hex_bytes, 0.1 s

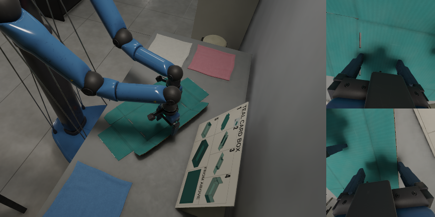R 71 873 554, -2 100 2, 66 3 -75, 94. L 98 919 719, 0 100 0, -75 0 -66, 94. Base. Camera 934, 5 80 60, 100 -6 0

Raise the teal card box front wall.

8007D47D3800800800000800800800800800800000800800800
